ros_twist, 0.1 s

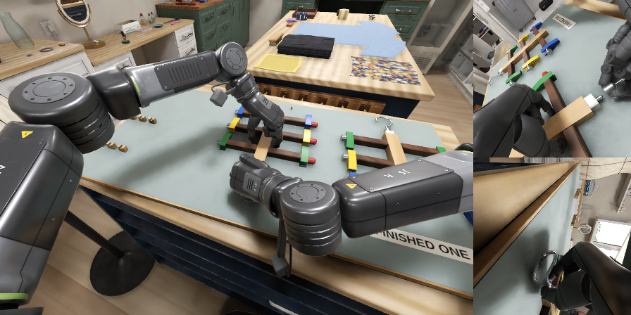R 451 17 31, 79 -14 -60, 18 98 0, 3, tips 16 34 125, 16 59 126, 7 45 63, -10 43 56, -22 42 51. L 563 -1 33, 0 0 -100, 19 98 0, 24, tips 16 -19 125, 16 -74 126, 6 -43 74, -10 -41 66, -21 -39 60. Base. Camera 158 12 391, 69 11 -72, 14 -99 -2

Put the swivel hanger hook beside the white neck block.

right_twist: {linear: {x: 0.008, y: 0.010, z: 0.001}, angular: {x: 0.01, y: -0.09, z: -0.09}}
right_gripper: {position: 0.000}
right_thumb: {thumb_x: 0.000, thumb_y: 0.000, thumb_z: 0.000}
right_index: {index_x: 0.000, index_y: 0.000, index_z: 0.000}
right_middle: {middle_x: 0.000, middle_y: 0.000, middle_z: 0.000}
right_ring: {ring_x: 0.000, ring_y: 0.000, ring_z: 0.000}
right_little: {little_x: 0.000, little_y: 0.000, little_z: 0.000}
left_twist: {linear: {x: 0.000, y: 0.000, z: 0.000}, angular: {x: 0.00, y: 0.00, z: 0.00}}
left_gripper: {position: 0.024}
left_thumb: {thumb_x: 0.000, thumb_y: 0.000, thumb_z: 0.000}
left_index: {index_x: 0.000, index_y: 0.000, index_z: 0.000}
left_middle: {middle_x: 0.000, middle_y: 0.000, middle_z: 0.000}
left_ring: {ring_x: 0.000, ring_y: 0.000, ring_z: 0.000}
left_little: {little_x: 0.000, little_y: 0.000, little_z: 0.000}
cmd_vel: {linear: {x: 0.000, y: 0.000}, angular: {z: 0.00}}
